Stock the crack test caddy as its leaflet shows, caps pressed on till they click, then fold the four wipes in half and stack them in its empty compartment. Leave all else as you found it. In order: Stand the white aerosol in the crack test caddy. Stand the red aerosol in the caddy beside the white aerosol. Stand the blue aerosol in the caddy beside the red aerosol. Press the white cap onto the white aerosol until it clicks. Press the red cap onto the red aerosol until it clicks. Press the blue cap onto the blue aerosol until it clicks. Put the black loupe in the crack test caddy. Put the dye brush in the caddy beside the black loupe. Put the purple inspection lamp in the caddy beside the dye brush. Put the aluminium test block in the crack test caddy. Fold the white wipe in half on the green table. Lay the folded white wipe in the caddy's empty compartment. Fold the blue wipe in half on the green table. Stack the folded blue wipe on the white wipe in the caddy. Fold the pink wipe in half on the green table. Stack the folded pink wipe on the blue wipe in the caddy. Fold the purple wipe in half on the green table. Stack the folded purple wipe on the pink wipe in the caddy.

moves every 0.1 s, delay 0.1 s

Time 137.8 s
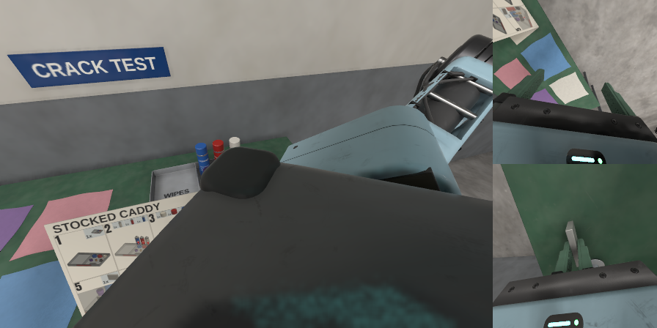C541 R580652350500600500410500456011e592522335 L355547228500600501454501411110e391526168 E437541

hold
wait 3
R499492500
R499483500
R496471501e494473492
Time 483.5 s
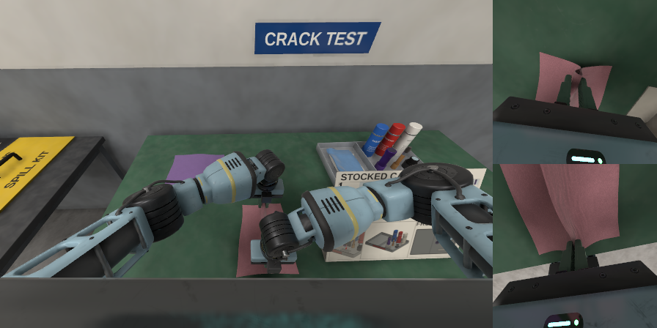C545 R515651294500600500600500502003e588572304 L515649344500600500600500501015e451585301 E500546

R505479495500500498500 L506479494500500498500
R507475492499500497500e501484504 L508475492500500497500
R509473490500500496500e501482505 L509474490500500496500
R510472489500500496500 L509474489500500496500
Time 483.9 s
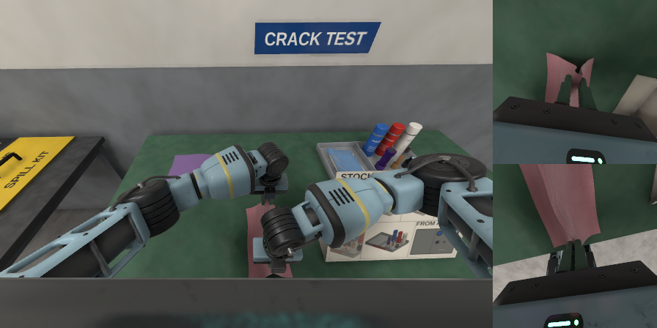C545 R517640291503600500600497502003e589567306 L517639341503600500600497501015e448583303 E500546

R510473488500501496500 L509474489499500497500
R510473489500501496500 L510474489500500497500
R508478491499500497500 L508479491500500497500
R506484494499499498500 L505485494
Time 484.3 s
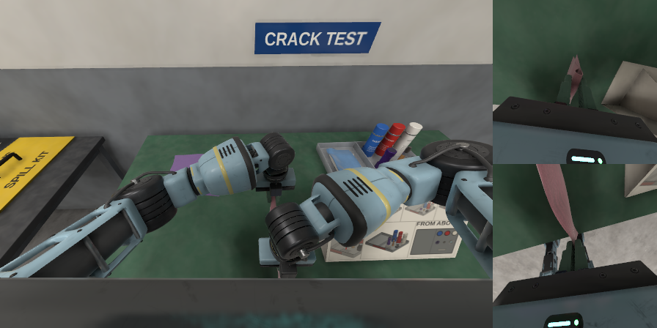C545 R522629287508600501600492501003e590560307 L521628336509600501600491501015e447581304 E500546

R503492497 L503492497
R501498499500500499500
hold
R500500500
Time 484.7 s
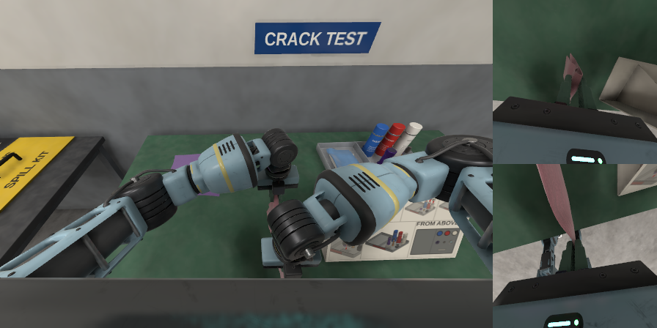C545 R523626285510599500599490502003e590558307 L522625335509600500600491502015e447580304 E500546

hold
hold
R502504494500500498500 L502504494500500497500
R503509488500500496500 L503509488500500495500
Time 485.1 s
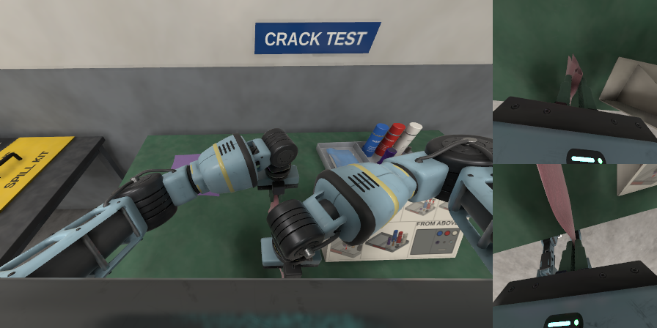C545 R523626285511599500599489501003e590558307 L523625335510600500599490502015e447580304 E500546

R502514484500500493500 L502514484500500493500
R500516483500500492500e474511506 L500516484500500492500
R494517488500500492500e471511505 L494517488500501492500
R488516495500500493500e471511504 L488516494500501493500
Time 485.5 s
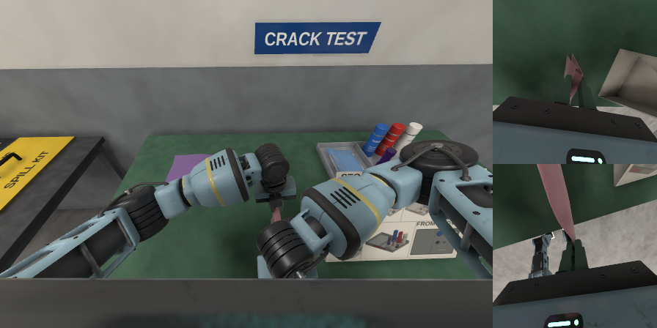C545 R524632278521598500598479502003e583562309 L523631328521598500598479501015e441587301 E500546

R485514498500500495500 L485515499500500494500
R485514499500500495500 L485516499499500495500
R485514500500500495500 L485514500500500495500
R485514500500500495500 L485514500500500495500
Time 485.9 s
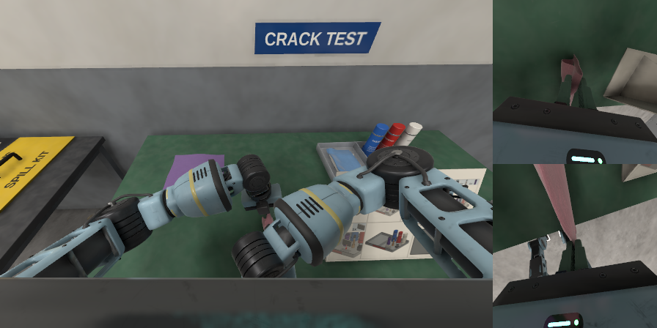C545 R517638278529596500596471501003e571567310 L517637328529596500596471501015e431593298 E500546

R485514500500500496500 L484514500500500496500
R484514500500500496500 L485514499500500496500
R484514500500500495500 L485514499500500495500
R485514500500500495500 L484514500500500495500
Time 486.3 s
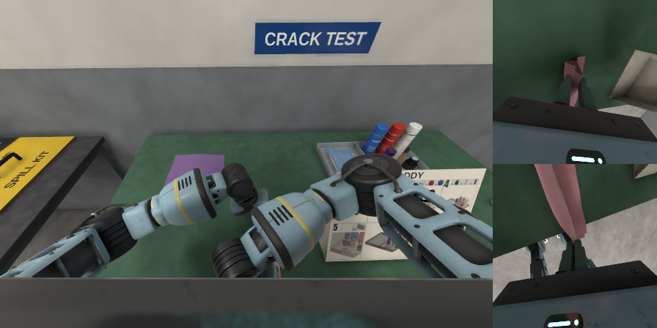C545 R511644278536593500593464502003e560572309 L510644328535594500594465501015e422597294 E500546

R485514500501500495500 L484514500500500495500
R485514499501500495500 L485514499500500495500
R485514499500500496500 L485515499500500495500
R485513500500500496500 L485514500500500495500
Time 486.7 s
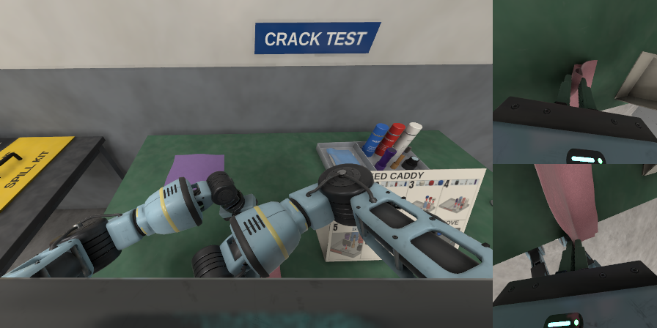C545 R504651278543590501590457501003e549576306 L503650328543590500590457501015e414600289 E500546

R487512500500500496500 L486512500500500496500
R489510500500500497500 L489510500500500497500
R494506500500500498500 L494506500500500498500
hold
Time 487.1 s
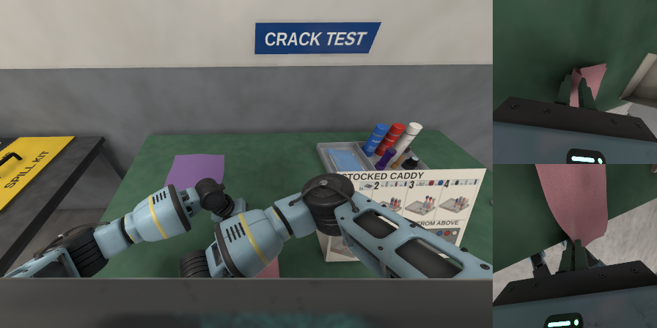C545 R499655277548588500588452501003e541580303 L498655328548588500588452501015e408602284 E500546

R500500500
hold
hold
R498499500500500500517 L498499500500500500509
R497498500500500500528 L497498500500500500513
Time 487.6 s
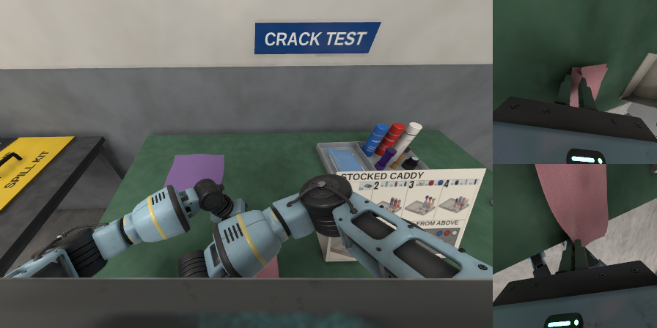C545 R499655278548588501588452501003e540580303 L498655328548588500588452501015e408602284 E500546

R496496500 L496498500
R496494500500500500516 L496498500500500500505
R495487500 L494495500
R495481501500500501506 L493491500500500500505
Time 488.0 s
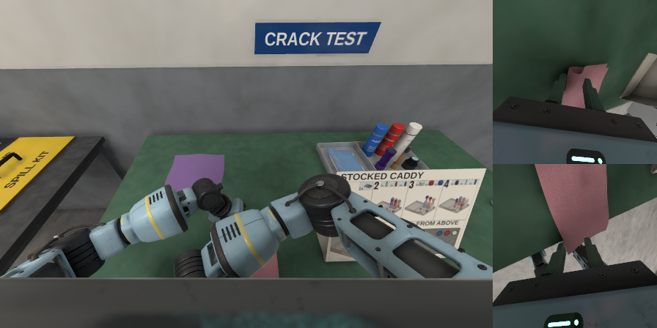C545 R497654278548588501588452501036e539579303 L496654328548588500588452501033e406602283 E500546

R500479504500500503500 L490485500
R509481507500500505504 L487481499500499500504
R523486512500500509500 L486483500501497500500
R536491516500500512505 L485488500501494499500
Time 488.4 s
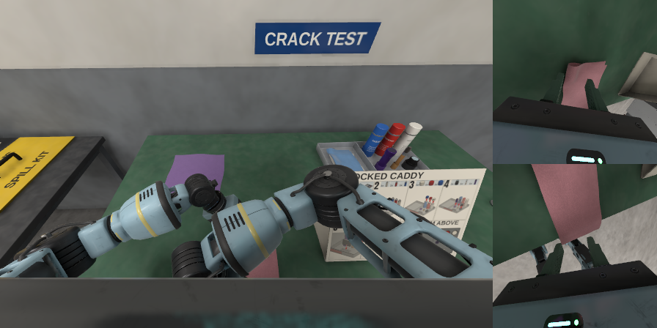C545 R498645279544590501590456501046e542575306 L492648327548588501588452502042e402600283 E500546

R542492519500500514500 L483493499501489498500
R543491520500500515504 L480496499502485498505
R543491520500500515500 L478498498503483497500
R543491520500500514504 L477498498503482497500
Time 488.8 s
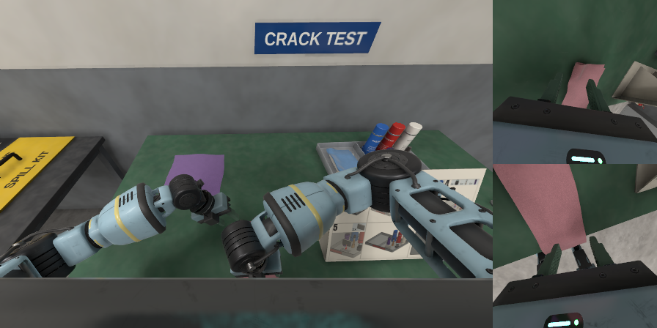C545 R514641287525597501597475501055e571568309 L484644327549587510585450514047e393599278 E500546

R540491518500500513500 L476498498503482497500
R535493516500500511500e560483476 L476498499503482497505
R526495512500500508500 L476498499503483498500
R516497508500500505500 L475498499503483498500
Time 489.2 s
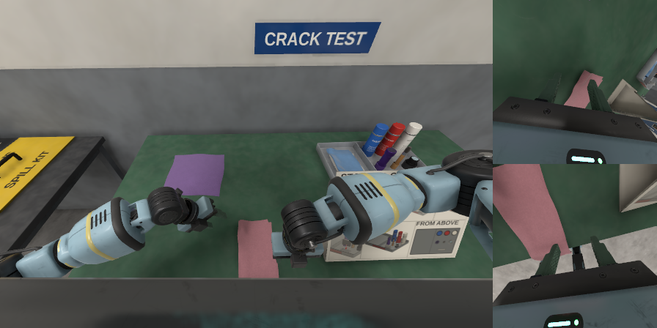C545 R531638295505600500600495501059e602561301 L474643326548583527576445534052e384599267 E500546

R507498504500500503500 L475498498503482497500
L475498498503482497505
L475498498503482497500
L475498498503482498503
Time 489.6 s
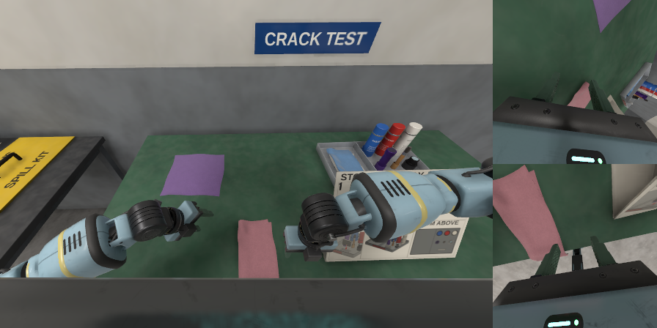C545 R535637297499600500600501501059e609559297 L463642326542580543563441550057e377598257 E500546

L475499498503482498500
L475498498503482497500
L475498498503482497500
L474498498503482498505
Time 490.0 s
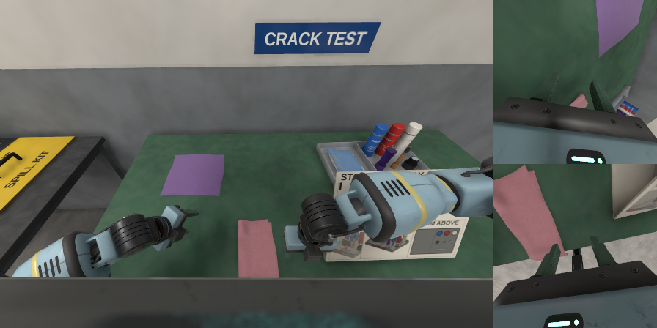C545 R535637297500600500600500501059e609559297 L452641325532577556545436562060e373598247 E500546

L474498497503482498500
L474498497503482497503
L474498497503482497500
L475498498503483498500
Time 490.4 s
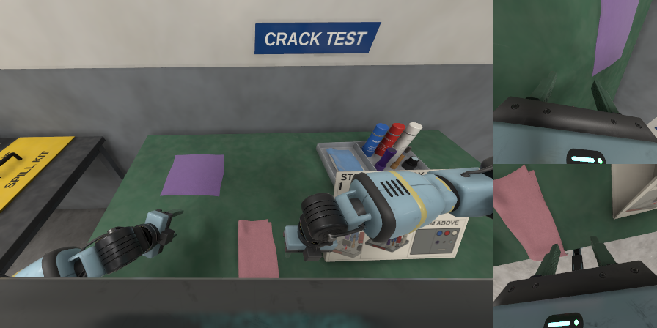C545 R535637297500600500600500501059e609559297 L441641323518573566524432569068e371597239 E500546

L477498497503484498500
L479498497502486498500
L485499498501489499500
L490500499501493500503
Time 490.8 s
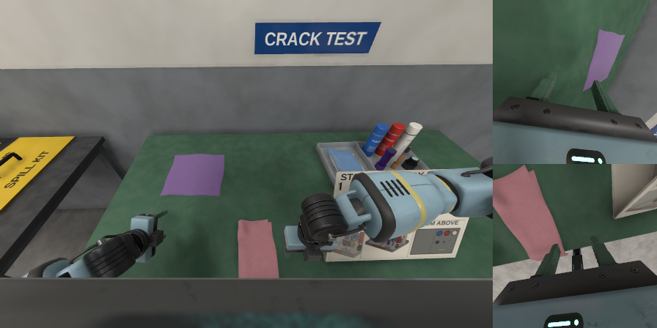C545 R535637297500600500600500501059e609559297 L431640322504570571505429570068e370597232 E500546

hold
L499500500500499500500
L500500500
hold
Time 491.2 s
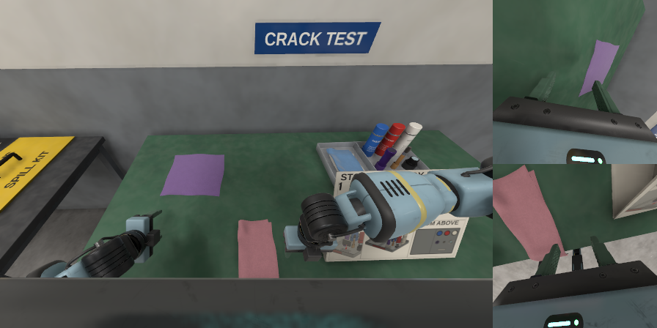C545 R535637297500600500600500501059e609559297 L428640322500570572500428570071e371598231 E500546

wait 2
B500499500
B498496500
R501500500 B496493500
B495489499
B493484499
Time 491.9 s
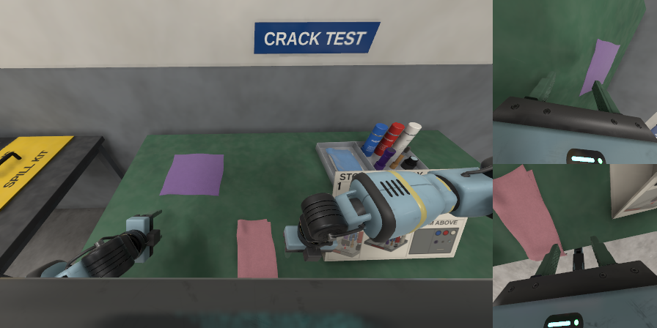C545 R535637296500600500600500501059e610559296 L428640322500570572500428570071e371598231 E500546

B491480499
B490477499
B489475499
B487472499
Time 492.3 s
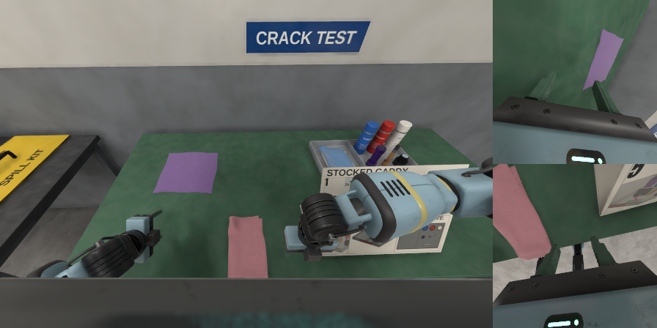C545 R535637297500600500600500501059e609559297 L428640322500570572500428570071e371598231 E500546

B486469499
B485466499
B484465499
B483464498
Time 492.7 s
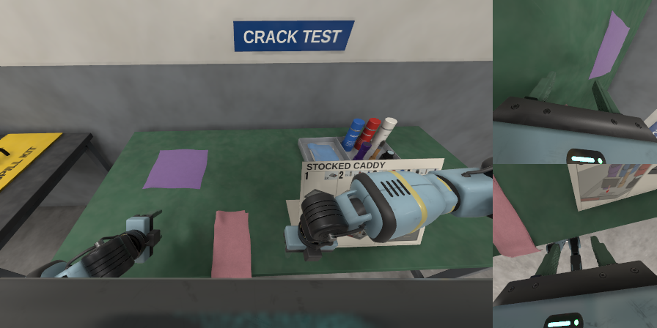C545 R536637297500600500600500501059e612559296 L428640322500570572500428570071e373598230 E500546

B483462498
B483462498
B483462499
B483462499
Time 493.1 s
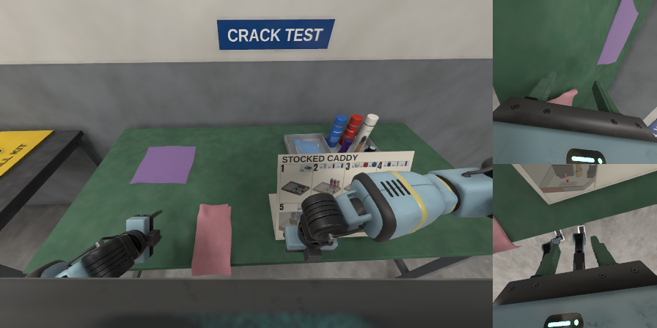C545 R535637297500600500600500501059e609559297 L428640322500570572500428570071e371598231 E500546

B483462498
B483464498
B484465499
B485467499
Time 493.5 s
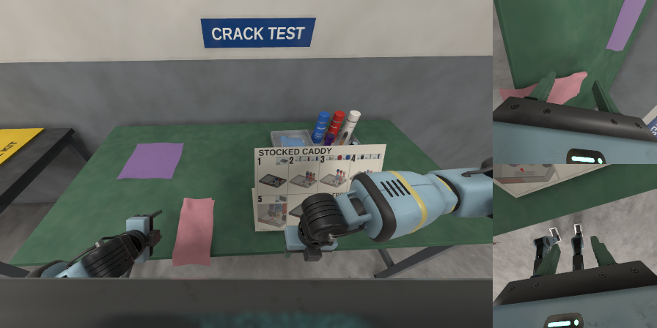C545 R535637297500600500600500501059e609559297 L428640322500570572500428570071e370598231 E500546

B486469498
B488472498
B489475499
B490478500
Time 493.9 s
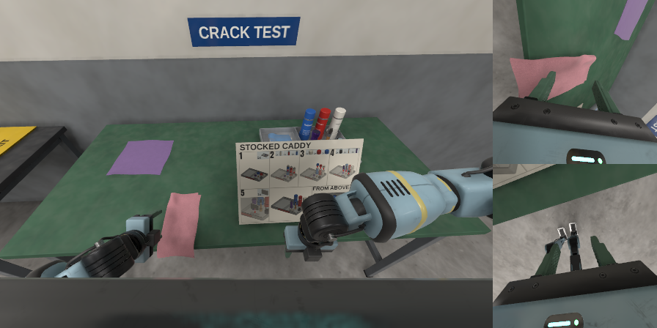C545 R535637297500600500600500501059e611559296 L428640322500570572500428570071e372598230 E500546

B491481500
B493485499
B495489499
B497493500
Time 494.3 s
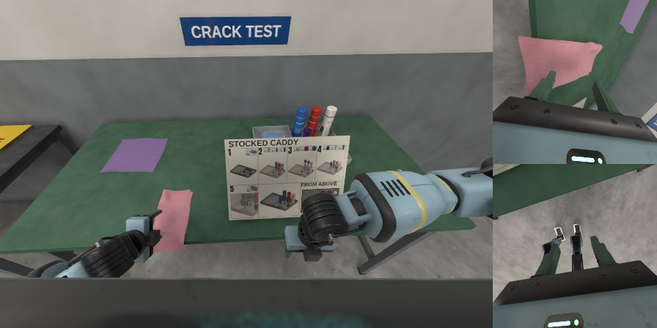C545 R535637297500600500600500501059e609559297 L428639322500570572500428570071e370598231 E500546

hold
hold
hold
hold
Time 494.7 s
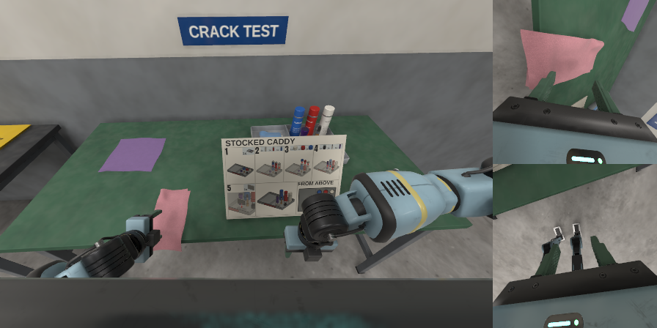C545 R535637297500600500600500501059e609559297 L428640322500570572500428570071e371598231 E500546

hold
L501502494502500500500
L501504488505500500500
L501506481508499500500
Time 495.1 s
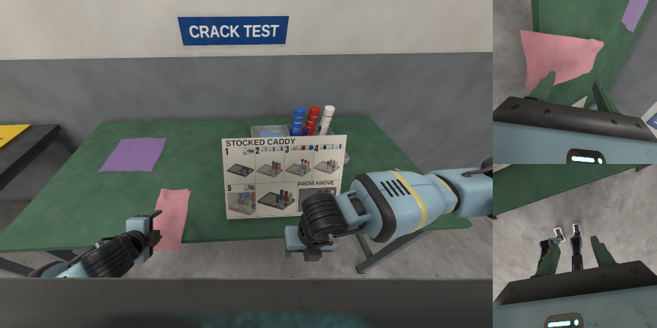C545 R535637297500600500600500501059e609559297 L428640321500569572500428569071e370598230 E500546

L501507476510499500500
L501508473510499500500
L501509473511499500500
L501511475512499500500
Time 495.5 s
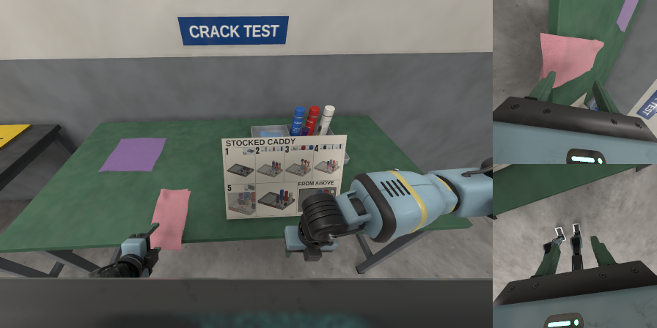C545 R535637297500600500600500501059e609559297 L428643311499559581499419559071e371597217 E500546

L501512477513499500500
L501512482515499501500
L501512488516499501500
L501512493517500501500
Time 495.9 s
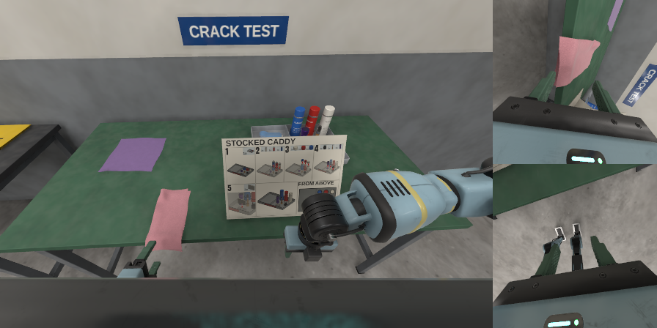C545 R535637297500600500600500501059e609559297 L429648302497542591498409542071e378599201 E500546

L500513495517500501503
L500514497517500501500
L501513498517501500500
L501510499515501500500
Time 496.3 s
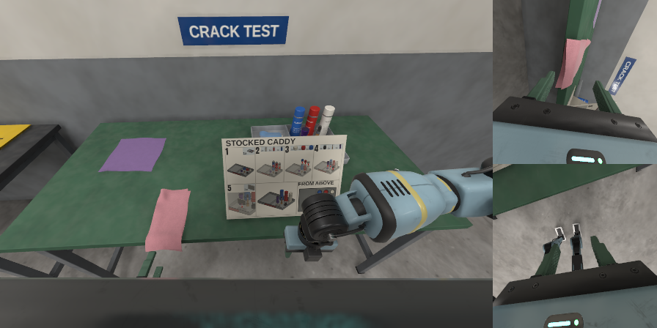C545 R535637297500600500600500501059e609559297 L428654299496522597499403522074e388604195 E500546

L501507499512501500500
L501504499
L500502500502500500500
L500500500
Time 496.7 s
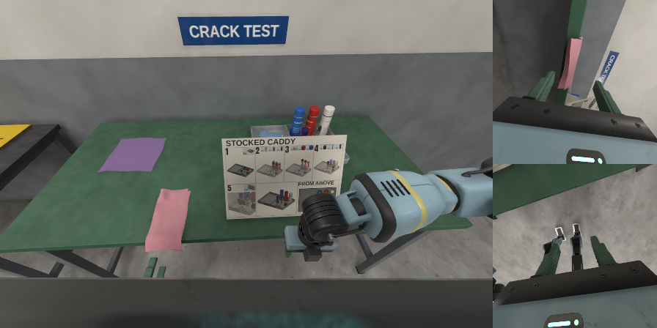C545 R535637297500600500600500501059e609559297 L429658298497502600500400502074e390608199 E500546

hold
L500500501
L499500505
L499501510
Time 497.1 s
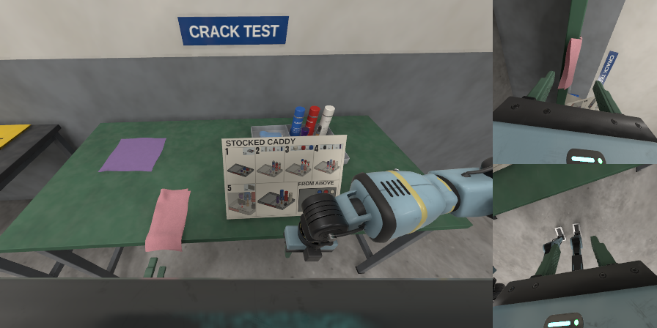C545 R535637297500600500600500501059e609559297 L429658299497502600500400502074e390608199 E500546

L499502515
L499502518500500500497
L499502518
L499502517
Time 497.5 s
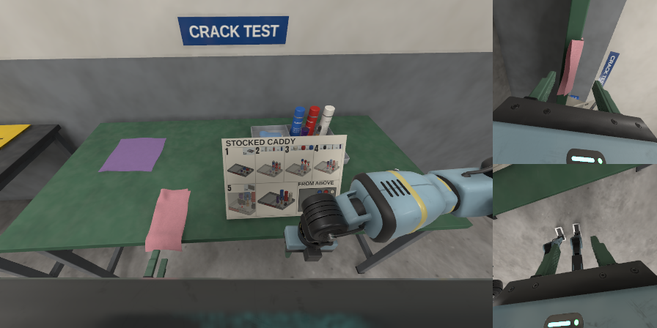C545 R535637297500600500600500501059e609559297 L428659305497502600500400502071e391610202 E500546

L499502515
L499501512499500500485
hold
L500499501500500500485
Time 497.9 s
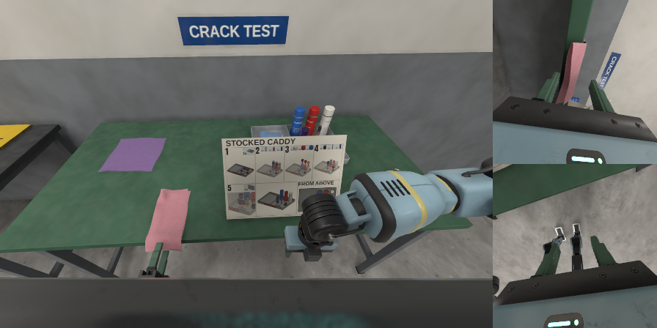C545 R535637297500600500600500501059e609559297 L428660311497502600500400502057e392613206 E500546

L500498499
L500497499500500500488
L500497499
L500497499500500500492
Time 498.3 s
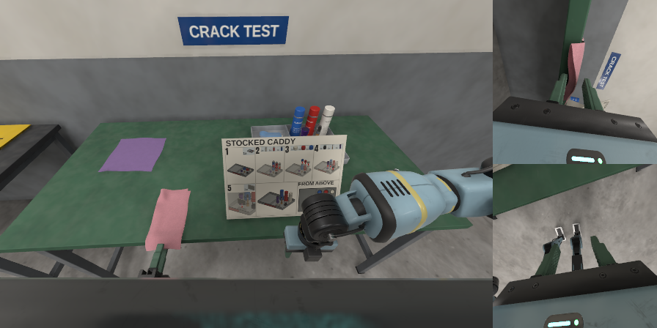C545 R535637297500600500600500501059e609559297 L428659311497502600500400502030e392612206 E500546

L500497500
L500497501500500500489
L500499502
L500502503500500500489
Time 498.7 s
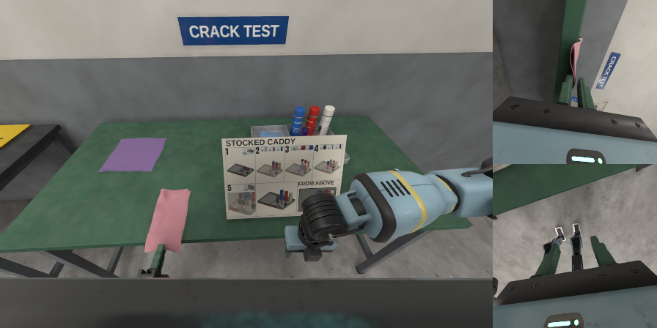C545 R535637297500600500600500501059e609559297 L428657311497502600500400502011e392612205 E500546

L500504502
L500504501
hold
hold
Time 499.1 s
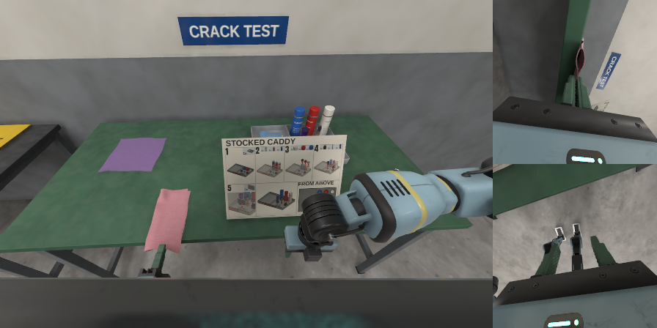C545 R535637297500600500600500501059e609559297 L428659312497502600500400502003e392613206 E500546

hold
L499495501496500500500
L499488502491499500500
L499483503487499500500
L499480504485500500500
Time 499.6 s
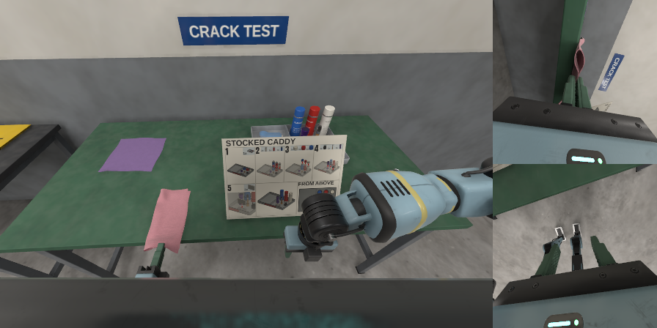C545 R535637297500600500600500501059e609559297 L428656312496509600500400509003e392611204 E500546

L498479507486500499500
L498480510487500499500e479490512
L497481511486500499500e464484531
L494480513483500500500e460480541
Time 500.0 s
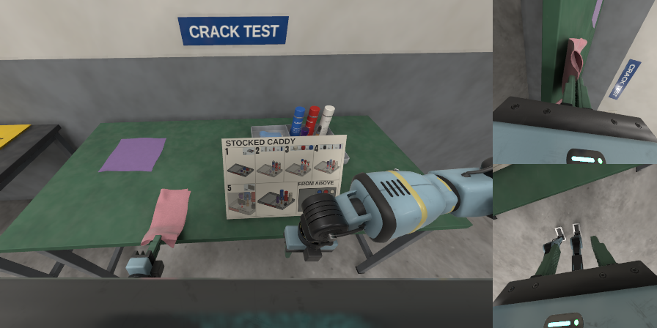C545 R535637297500600500600500501059e609559297 L427647315496528596499404528003e387608202 E500546

L493479514481500500500e465479543
L494477514481500499500e472480544
L495476513481500499500e477480543
L494476513481500499500
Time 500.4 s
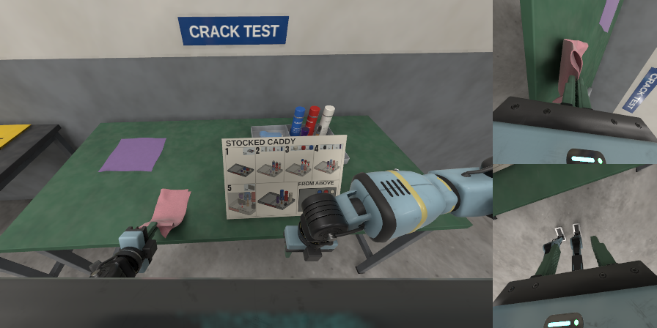C545 R535637297500600500600500501059e609559297 L425637321497552586498414552003e372599220 E500546

L493475513481499499500
L492476511482496497500
L491474511483494496500
L491473510484492495500
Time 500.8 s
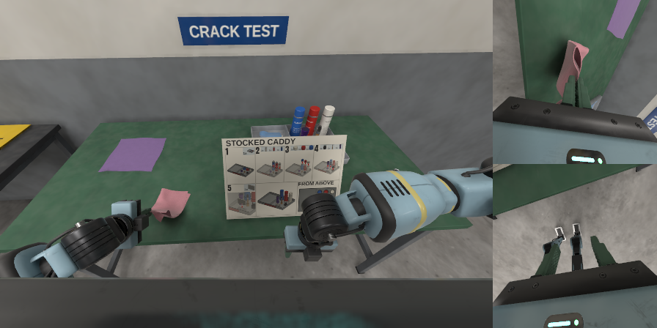C545 R535637297500600500600500501059e609559297 L422626326497573569495431573003e367592237 E500546

L491473510485490494500
L490474510486489493500
L489473510486489493500
L490473509486490494500
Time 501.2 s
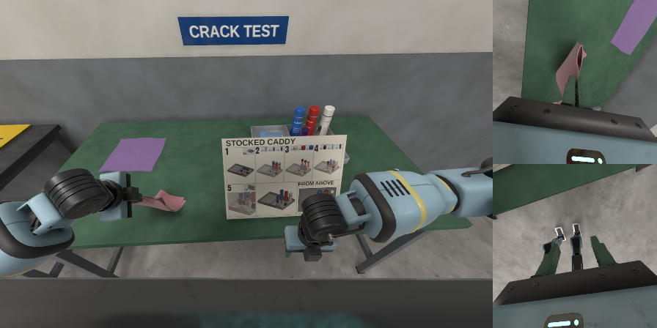C545 R535637297500600500600500501059e609559297 L418616330495585552482448583003e368590251 E500546

L489473508486490494500e503483532
L487474506485490494500e496473527
L482476503487488495500e491468518
L478478501491485496500e488469508
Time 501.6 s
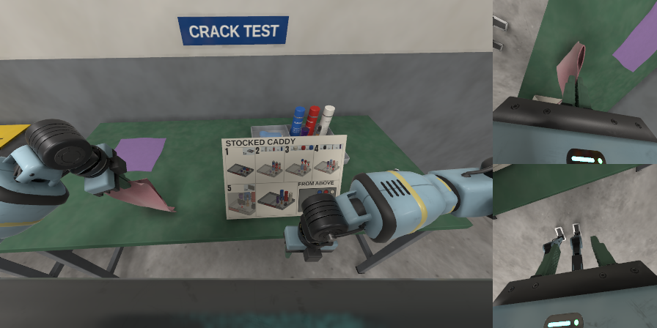C545 R535637296500600500600500501059e609559297 L412603334498595530463472588003e369583264 E500546

L474480498494483497500e486469500
L471481496494483498500e485469494
L469482494494483498500e486469491
L469483493494483497500e487472490
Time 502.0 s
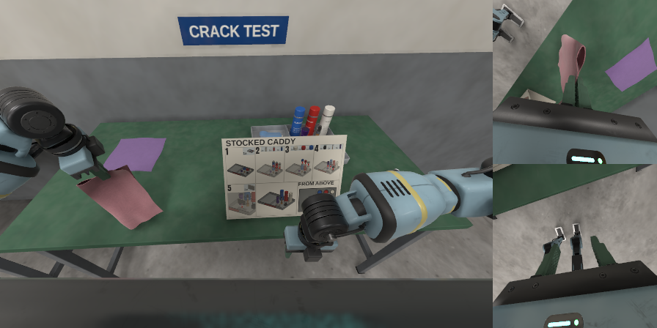C545 R535637297500600500600500501059e609559297 L402594334497598518442484580003e364570265 E500546

L469483493495482497500e489474490
L469483494495482498500e491476491
L469482494494483498500e494479493
L471484493494484498500e496486496
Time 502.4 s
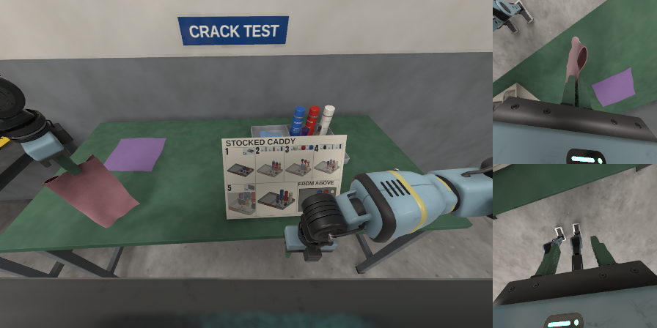C545 R535637297500600500600500501059e609559297 L390587331498599510424492565003e359558260 E500546

L474485494495485499500e497488496
L481490496496489499500e498491497
L488492498498493499500
hold
